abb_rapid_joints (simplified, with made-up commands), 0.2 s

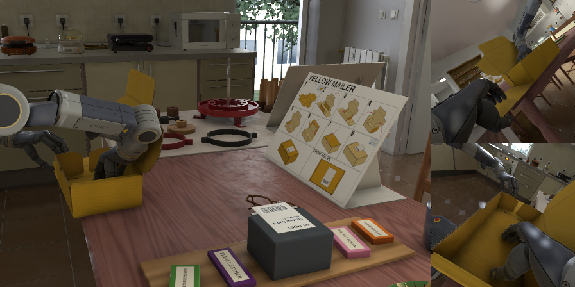R joints -13 60 -6 12 46 -84 -87, 524 26 769, -26 -1 -97, -13 99 3, 73, tips 15 3 124, 21 90 126, 4 91 125, -13 91 121, -27 92 108. L joints 29 1 25 74 79 -85 -104, 425 301 766, 55 -37 -74, -62 42 -67, 36, tips 15 -21 125, 21 -73 125, 4 -73 125, -13 -73 122, -28 -75 109. Torso joints 581. Base. Camera 392 -1042 1219, 36 89 -30, 93 -37 1
T_ROB_R: MoveAbsJ [-12.7,60.0,-6.3,12.5,46.0,-84.3,-87.2], v10, fine, tool0;
T_ROB_R: g_MoveTo 73.3;
T_ROB_R: Set_thumb [15.0,2.7,124.3];
T_ROB_R: Set_index [21.1,90.5,125.6];
T_ROB_R: Set_middle [3.8,91.4,125.1];
T_ROB_R: Set_ring [-12.8,91.3,121.2];
T_ROB_R: Set_little [-27.2,92.5,108.0];
T_ROB_L: MoveAbsJ [29.3,1.5,24.9,74.0,79.2,-85.2,-104.1], v10, fine, tool0;
T_ROB_L: g_MoveTo 36.5;
T_ROB_L: Set_thumb [14.9,-21.3,124.7];
T_ROB_L: Set_index [21.1,-72.7,125.3];
T_ROB_L: Set_middle [4.1,-72.8,125.3];
T_ROB_L: Set_ring [-12.5,-72.9,121.6];
T_ROB_L: Set_little [-27.6,-75.5,109.2];
Set_torso [581.2];
Set_base [0.0,0.0,0.0];

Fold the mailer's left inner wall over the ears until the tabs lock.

T_ROB_R: MoveAbsJ [-13.4,60.9,-6.9,9.6,45.3,-83.6,-87.2], v60, fine, tool0;
T_ROB_R: g_MoveTo 72.4;
T_ROB_R: Set_thumb [15.0,3.6,124.3];
T_ROB_R: Set_index [21.0,90.0,125.5];
T_ROB_R: Set_middle [2.8,89.4,125.1];
T_ROB_R: Set_ring [-12.8,95.3,122.2];
T_ROB_R: Set_little [-27.2,92.6,108.0];
T_ROB_L: MoveAbsJ [28.6,3.6,24.2,71.3,78.8,-83.5,-104.6], v100, fine, tool0;
T_ROB_L: g_MoveTo 36.9;
T_ROB_L: Set_thumb [15.1,-20.9,124.8];
T_ROB_L: Set_index [21.1,-72.8,125.3];
T_ROB_L: Set_middle [4.0,-73.0,125.4];
T_ROB_L: Set_ring [-12.6,-72.8,121.6];
T_ROB_L: Set_little [-27.1,-75.5,109.2];
